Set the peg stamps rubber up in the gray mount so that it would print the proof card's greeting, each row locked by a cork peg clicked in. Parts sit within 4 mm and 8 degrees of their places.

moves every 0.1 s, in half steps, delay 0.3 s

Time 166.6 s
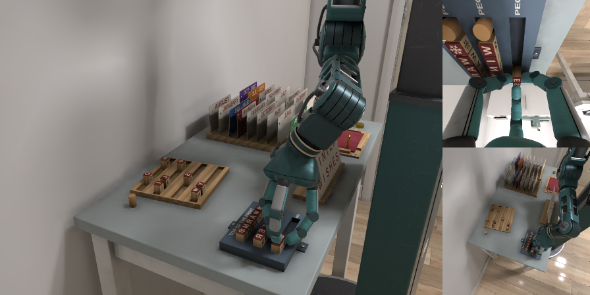C525 R525605390479590462554478419018t500483651i517510653m487508650e564536460

R501490497t500496500
R500484500
R500476500t500499500i501501500m499501501
R492476510i498499499m498501501
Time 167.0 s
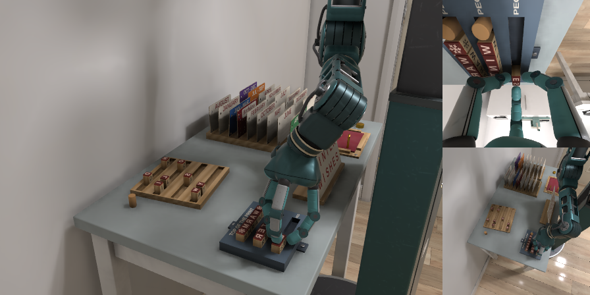C525 R525605390479590462554478419022t500480652i518510653m485509650e564536460

R480484528t500502500i495497498m501500500
R458490557500498500500t500502501i499500500m498501502
R433492588502496499500t500502500i497498499m502499500
R418494608502496499500t500500501i502501501m498501501
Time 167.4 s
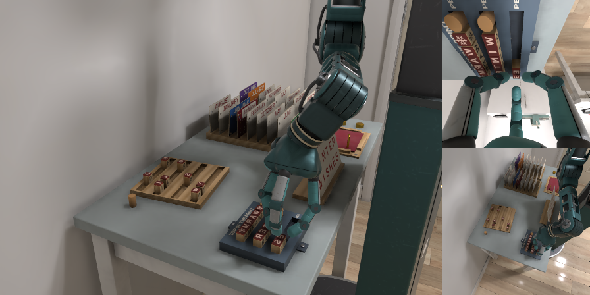C525 R524600391480590462554478419025t500477652i518511652m484509651e564537461

R414496613500496500500t500501500i502501501
R416498611501496502500
R415500610501496502500
R415502610501496502500
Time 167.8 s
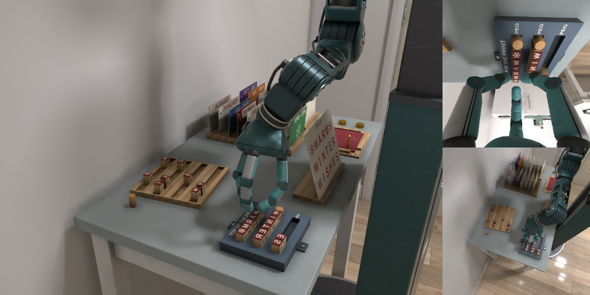C525 R511599408482591462556478420021t500479652i515509652m484509652e567537471

R414502613504496502500
R412504614504496502500
R411506612503496501500
R416508609503496501500
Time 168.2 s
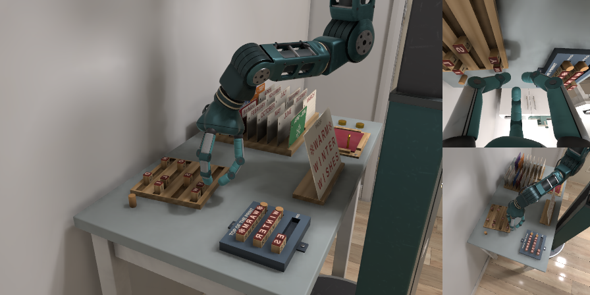C525 R493598432483591461559477422024t500480652i517510653m482510652e571537472

R422508600501496502500
R436508581
R457508555503498501500
R478506529
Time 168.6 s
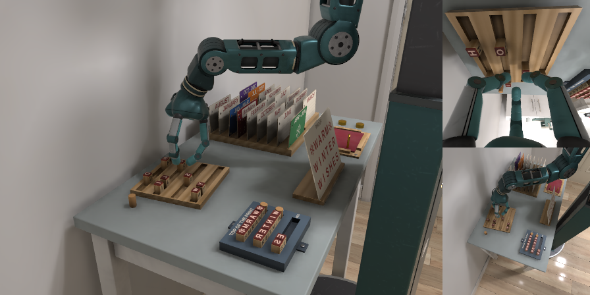C525 R474600457485591462562479424024t500480652i517510653m482510652e560537469

R492502510
hold
hold
R499510498
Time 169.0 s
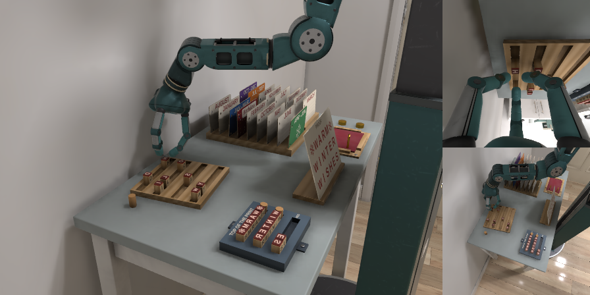C525 R464601470485591462563479425024t500480652i517510653m482510652e549535472

R500520500
R500520500
R500516500
R500510500
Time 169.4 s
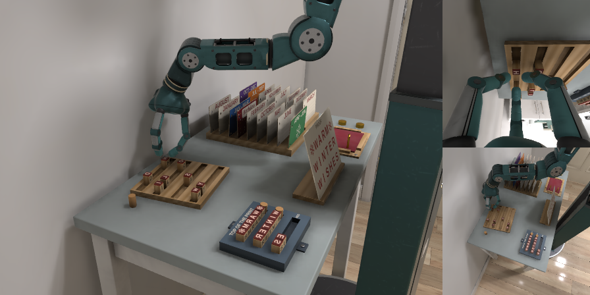C525 R464602470485591462563480425024t500480652i517510653m482510652e549535472

R500504500t500502500i497499500m502499500
Rt500502499i497498499m503499499
Rt500503499i495497498m504498498
Rt500500501i499500500m499500500
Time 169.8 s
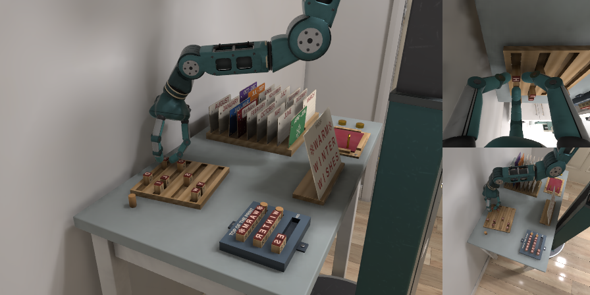C525 R464606470485591462563480425024t500480652i517510653m482510652e548535472

Rt500502499i496498498m503498499
R500500500i497498499
Rt500503498
Rt500503499
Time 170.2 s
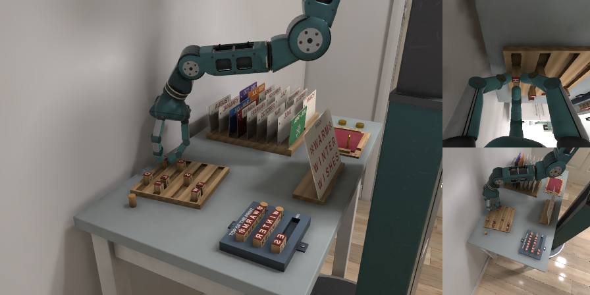C525 R464606470485591462563480425019t500482652i515509652m485509651e548535472

hold
hold
R500490500
R500478500
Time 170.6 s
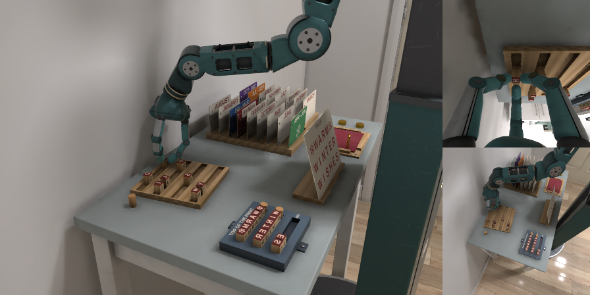C525 R464606470485591462563480425016t500482651i514508652m487507651e548535472

R500466500
R502460496
R512470478
R527484453500502500500
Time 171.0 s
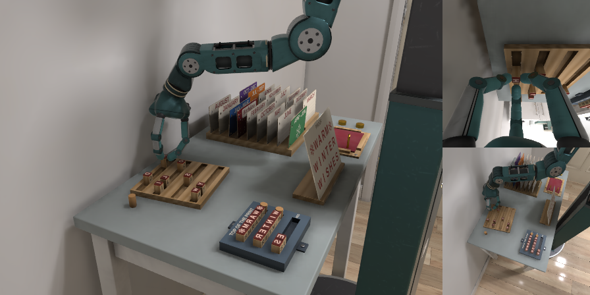C525 R464604470485591462563480425016t500482652i514508652m487507651e549535472

R546490421498504501500
R564490395497504499500
R575492385499504498500
R579494387497504499500
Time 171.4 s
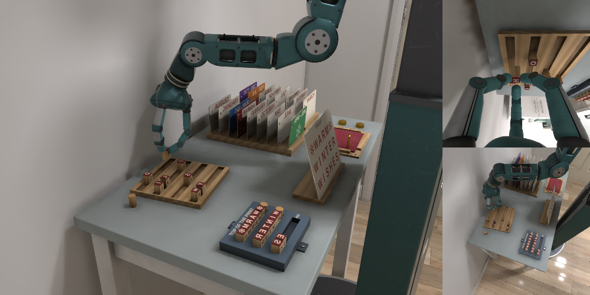C525 R466598466485591463563480425016t500482652i514508652m487507651e553536470

R583498390497504499500
R585500393497504499500
R586500395497504499500
R590500397496504498500
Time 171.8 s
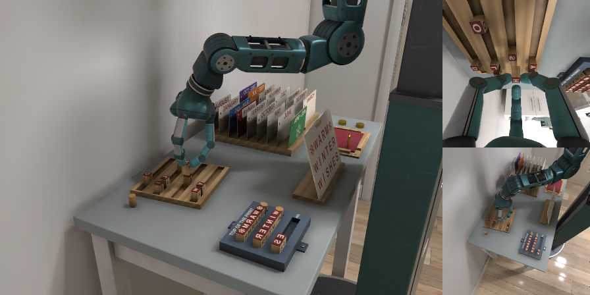C525 R482595441483591463560480423016t500483652i514508652m487507651e565537470

R595502398496504498500
R598504401499504498500
R594506411499504498500
R585508422
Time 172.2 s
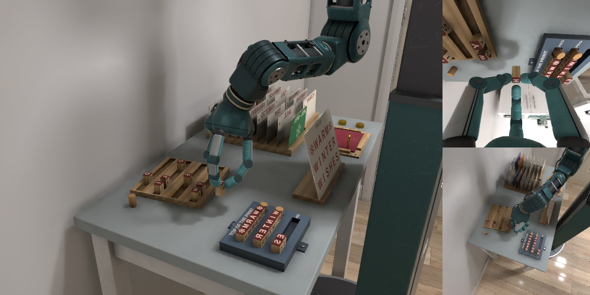C525 R501595418481591462557479421016t500483652i514508652m487507651e569537472

R563510443498502497500
R540508466
R519504485
hold
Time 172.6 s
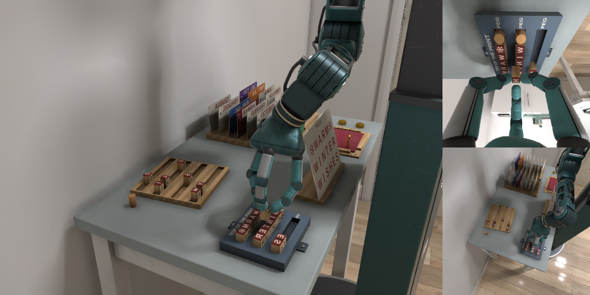C525 R519596401479590463555479419016t500483652i514508652m487507651e566537468

hold
hold
R502514499
R502526499
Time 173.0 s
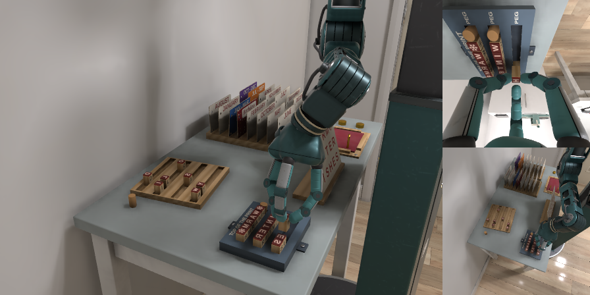C525 R527597394480590462554478418016t500483652i514508652m487507651e565537465

R500524500
R500516500
R500512500
R500512500
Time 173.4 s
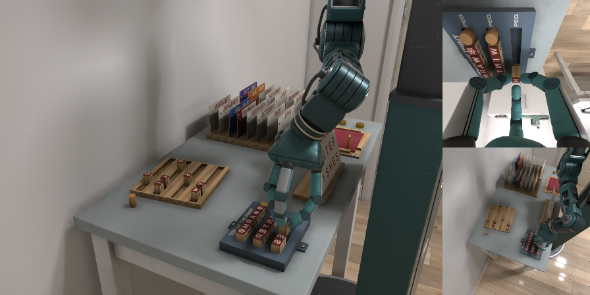C525 R527600394480590462554478419016t500483652i514508652m487507651e565537465

R500512500
R499512498
R498508497
R497506495
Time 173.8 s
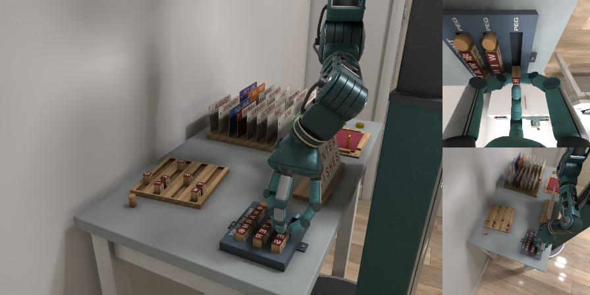C525 R527603394480590462554478419016t500483652i514508652m487507651e565537465

hold
hold
hold
Ri498498499
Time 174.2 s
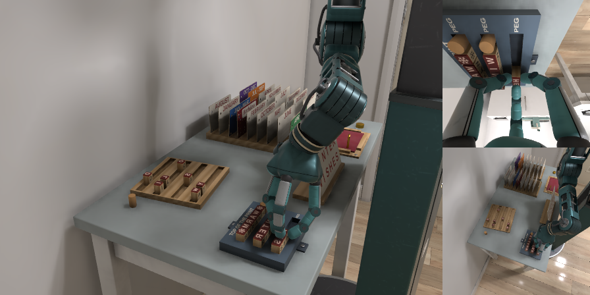C525 R527605393480590462554478419016t500483652i514508652m488507650e565537463

Rt500501500i499499500
Rt500499500i501500500
Rt500498500i501501500m499501500
Rm498501500
hold
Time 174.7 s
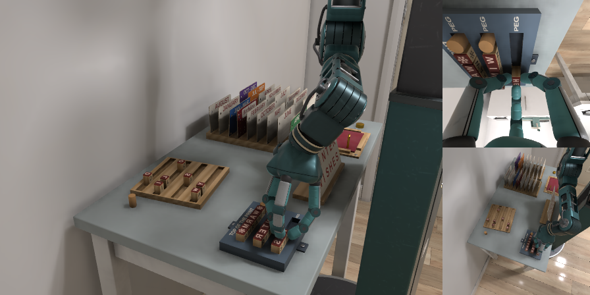C525 R527605393480590462554478419016t500483652i515509652m488507650e565537463

Rt500497500i502501499m498501500
R500500500t500496500m498501500
R502498499t500496501i502501500
R502494499t500496501
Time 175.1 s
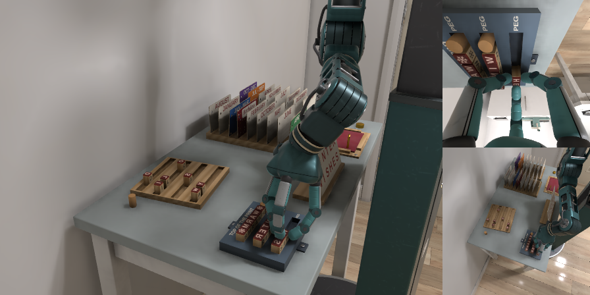C525 R527605393480590462554478419018t500482651i516509652m486508650e565537463

R500488500t500497501
R500480500t500499500
R497474502t500501501m498501502
R483478511500498500500t500501500i498499499m500500501
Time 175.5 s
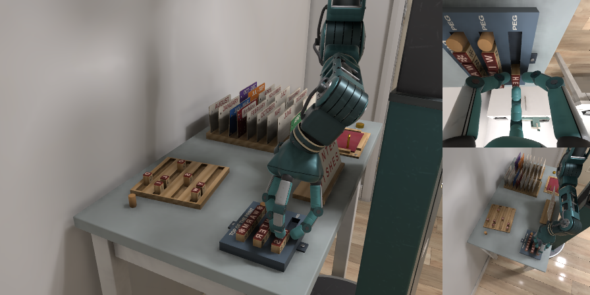C525 R527604393480590462554478419024t500478652i518510652m485509650e565537463

R464486526t500502500i496498499m501499500
R438492548500496500500t500501500i499500500m499500500
R416494568500494500500t500503499i498499499m502499499
R409496580501494502500t500500501i502501501m498501501
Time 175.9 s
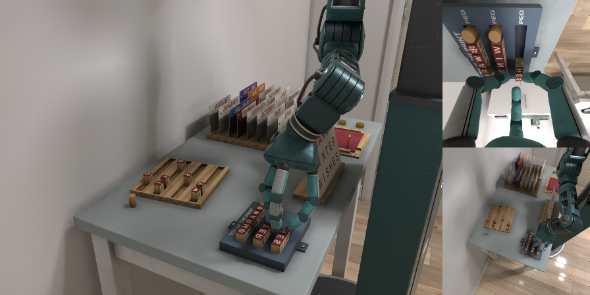C525 R524600395481590462554478419024t500478652i517510652m484510652e565537465

R412496585501496502500
R417500589503496501500t500499501
R421502591503494501500
R426504595501494502500
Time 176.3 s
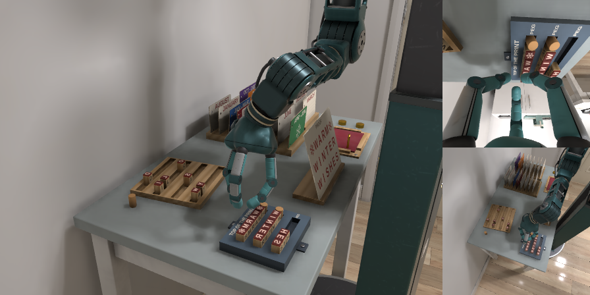C525 R507599410483591461558478421022t500480652i516509651m484509651e566537470

R431506599502496503500
R439508596504496502500
R449508589503496501500
R464510565
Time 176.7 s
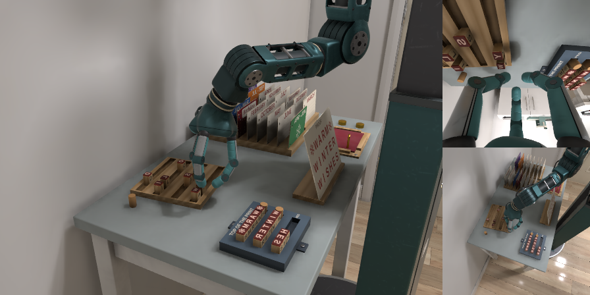C525 R490599430485591461561478424024t500479653i517510652m483510652e567537471

R479510540501500502500
R491504518
hold
R500500500
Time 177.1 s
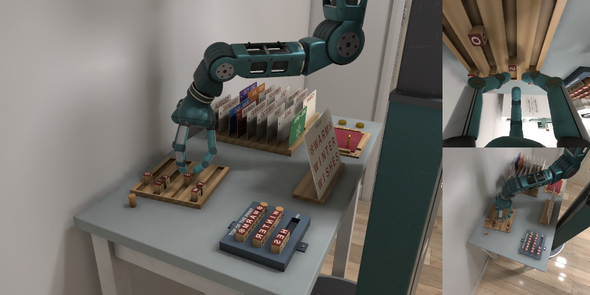C525 R480601447485591462563479425024t500479653i517510652m483510652e564537469

hold
R500502500
R502510499500498500500
R502520499
R500520500500498500500
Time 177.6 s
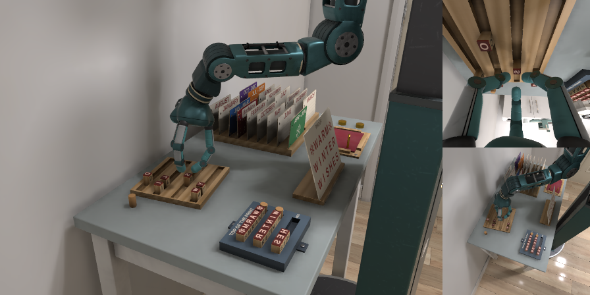C525 R480601448485591462563480425024t500479653i517510652m483510652e564537469

R500516500
R500510500
Rt500504499i498499500m502499500
R500502500t500503499i498499499m502499499
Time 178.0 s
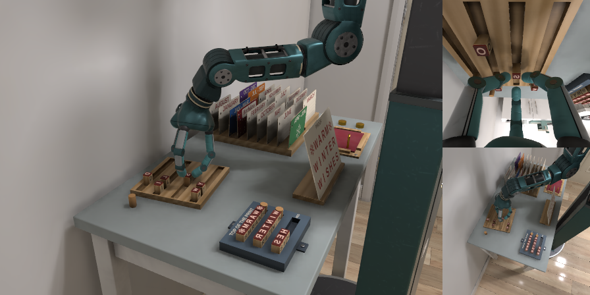C525 R480604448485591462564479426024t500479653i517510652m483510652e563537469

Rt500504498i496498498m504498498
Rt500499500i501500500m499500500
Rt500502499i497498499m503498499
hold
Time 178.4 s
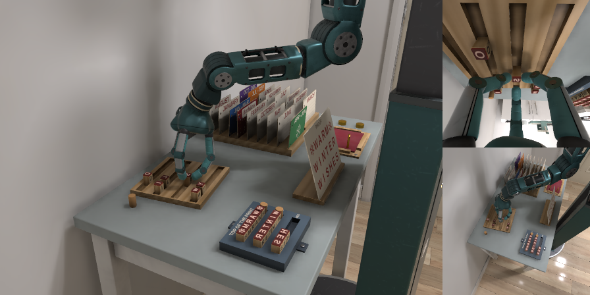C525 R480606448485591462564479426021t500482652i516509652m484509652e563537469

hold
hold
R500488500
R500476500
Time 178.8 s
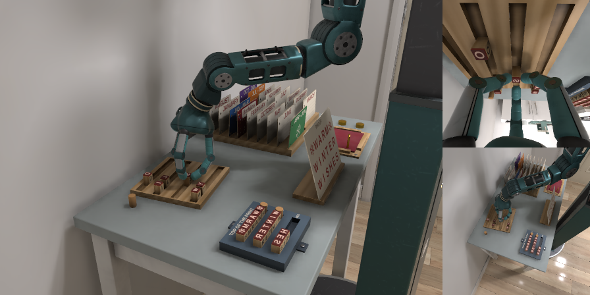C525 R480606448485591462564480426017t500482651i515509651m486508651e563537469

R500466500
R501462494
R501470473
R504482445500502500500
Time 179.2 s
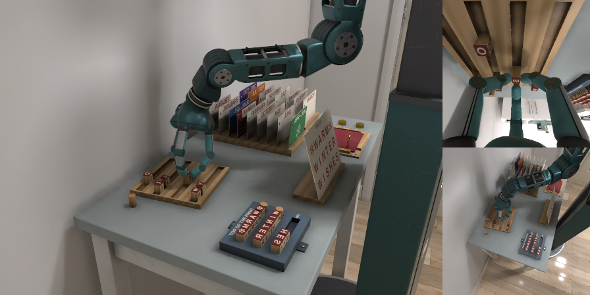C525 R480604448485591462564480426016t500482651i515509651m487507650e564537469

R513488407498504501500
R527490381498506501500
R542494379498506501500
R554494390497506499500
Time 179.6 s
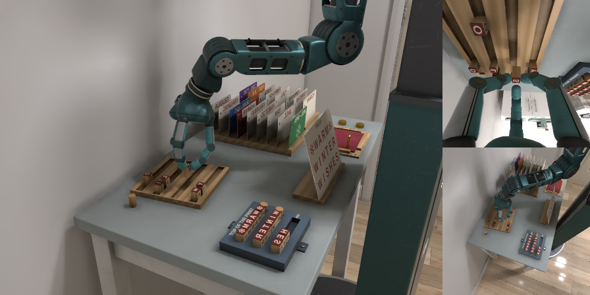C525 R480598444485591462564480426016t500482651i515509651m487507650e563537469

R569496406497506499500
R583500419497506499500
R597502433497506499500
R609504444499504498500
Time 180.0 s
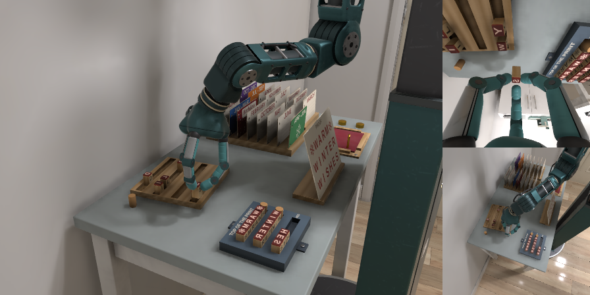C525 R487596420482591463561480423016t500482651i515509651m487507650e561537466

R615506460499504498500
R612506473497504499500
R585508487
R554508495499502498500
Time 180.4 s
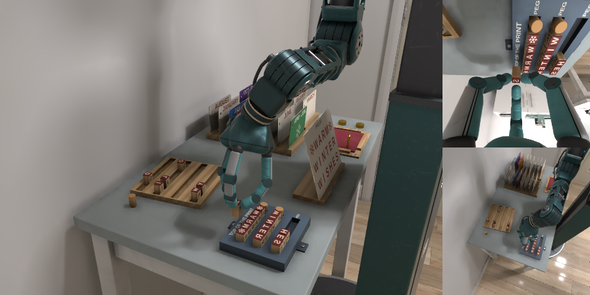C525 R506596403480591463557480420016t500482651i515509651m487507650e564537466

R526506499
hold
hold
hold
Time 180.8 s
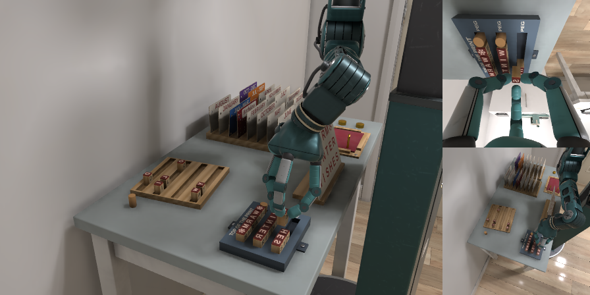C525 R528597398478590463554480418016t500482651i515509651m487507650e566537469

R500512500499498498500
R502524499
R500524500500498500500
R499516498
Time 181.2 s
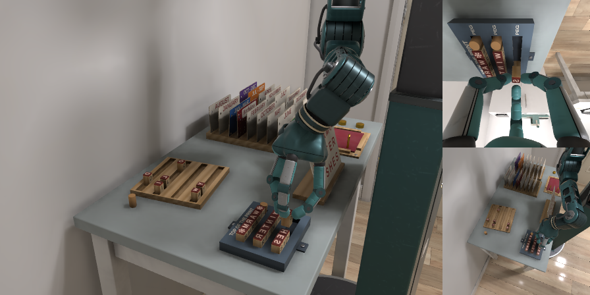C525 R529598398478590463554479418016t500482651i515509651m487507650e566537469

R500514500
R500514500
R500512500
R499510498
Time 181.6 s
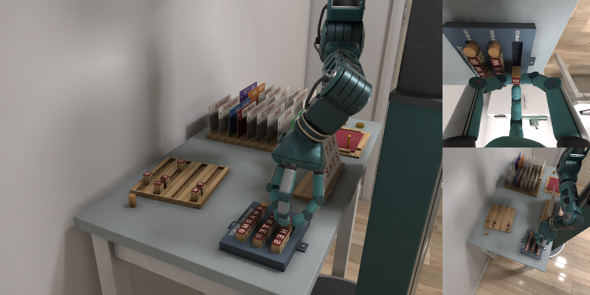C525 R529602397479590462555479419016t500482651i515509651m487507650e566537469

R499508496
R498504494
R498502497
hold
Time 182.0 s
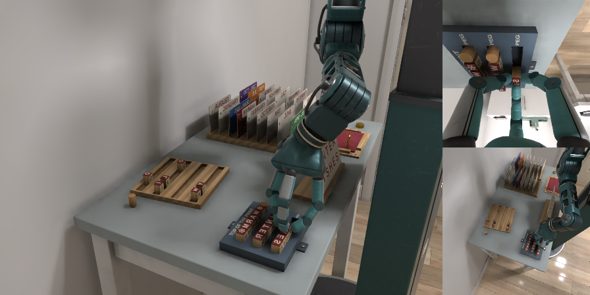C525 R529605397479590462555479419016t500482651i515509651m487507650e566537468

hold
hold
Rt500501500i499499500
Rt500499500i499500500
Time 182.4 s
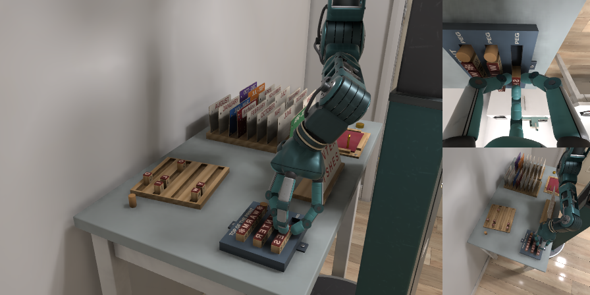C525 R529605397479590462555479419016t500483651i515509651m488507650e566537467

Ri501500500m499501500
R502500499t500498500i502501500m498501500
R502496499t500498500
R502492499t500498500m498501500
R500484500i501501500m498501501
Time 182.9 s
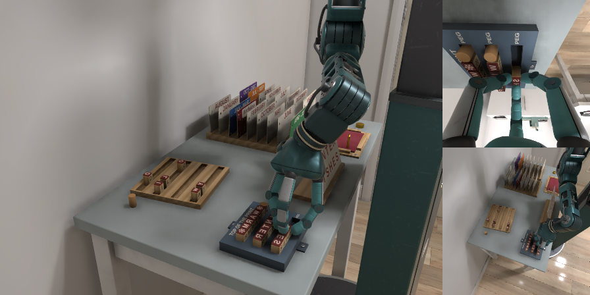C525 R529605397479590462555479419017t500482651i515509652m488507650e566537467

R500476500t500498500i502501500m497502501
R492476503502496499500t500500501i499499499m499501501
R477484508504490495500t500502500i496498499m501499500
R453490517508480490500t500499500i499500500m499501501
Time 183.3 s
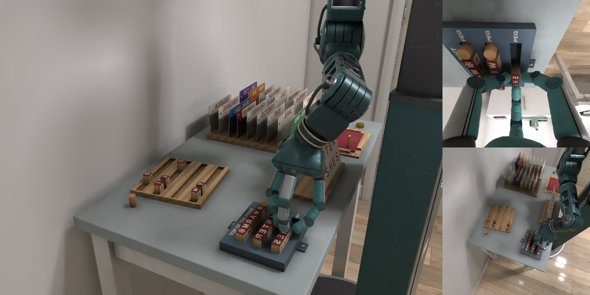C525 R529604396479590462555479419021t500480651i517510652m486508650e566537468

R428492526513468484500t500502499i497498499m502499499
R413492536517460482500t500499500i502501501m498501501
R410494541519456482500t500500501i502501501m498501501
R412498544522456486500t500499501
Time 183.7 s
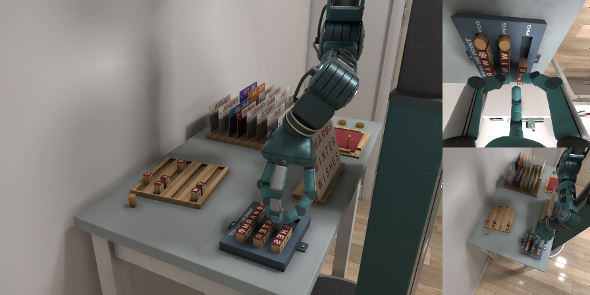C525 R526600398484591463559479422021t500480652i516509651m485509651e565537468

R416498547523456487500
R420498549523456487500
R421500550524456489500
R422502552526456492500
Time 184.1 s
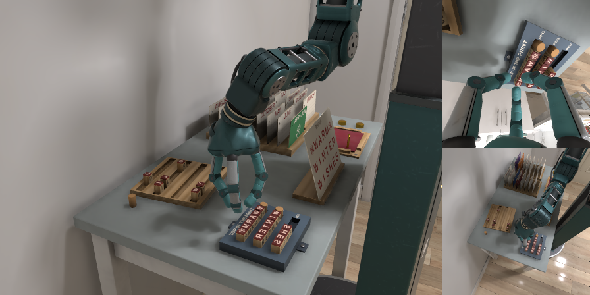C525 R505599407509597476579478443023t500480652i517510652m483510652e558536460

R426502554526458495500
R428502558526458495500
R429504559527456497500
R433506559526458499500
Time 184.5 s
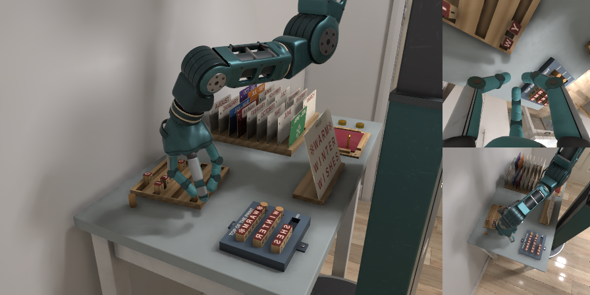C525 R488599419523597498592478468024t500480652i517510652m483510652e544532453

R442508558523462502500
R454508547518468502500
R470508534514478503500
R485506517507488503500
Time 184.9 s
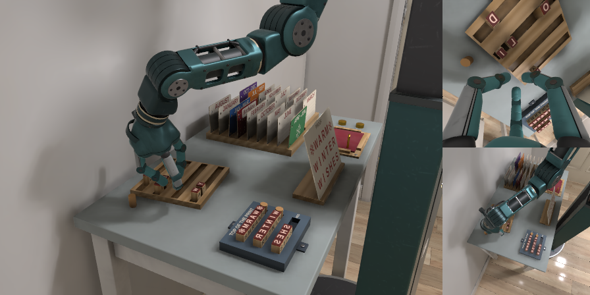C525 R472600433522594525598479494024t500480652i517510652m483510652e532527450

R494502506
hold
hold
R501510502
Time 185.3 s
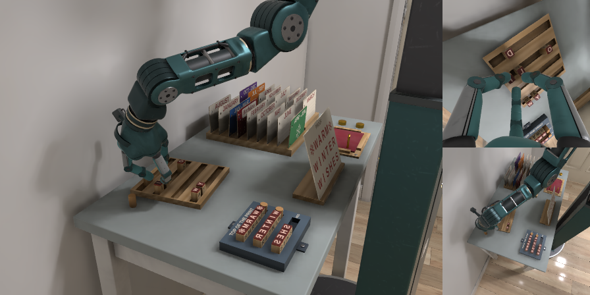C525 R465601441516591538597479509024t500480652i517510652m483510652e529526450

R501520502
R500520500
R499516498
R500510500
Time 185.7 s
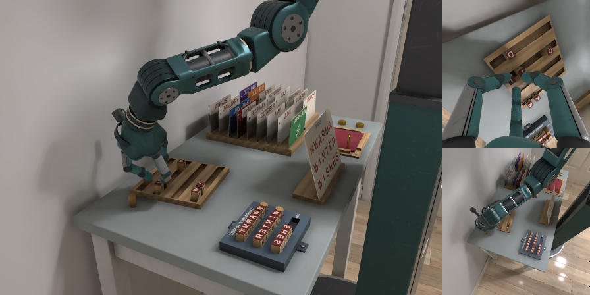C525 R465602441515591538597480510024t500480652i517510652m483510652e529526450

Rt500502500i498499500m502499500
R500502500t500502499i498499499m502499499
Rt500503499i496498499m504498499
Rt500501500i501500500m499500500
